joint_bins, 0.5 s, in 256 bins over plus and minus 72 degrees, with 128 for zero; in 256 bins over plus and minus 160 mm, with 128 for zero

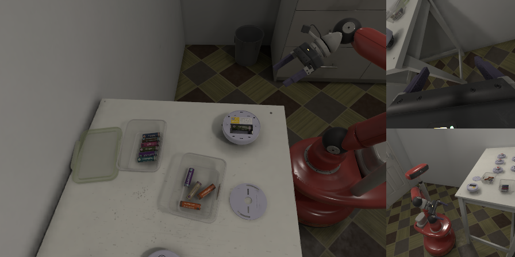R joints 28 -31 -9 111 43 70 139, 354 -66 905, 77 29 -57, 14 -94 -29, 110. Torso joints 155. Camera 550 576 1519, 12 -54 -83, -99 -11 -7

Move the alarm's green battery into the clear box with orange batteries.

128 128 128 129 128 128 127 255 152
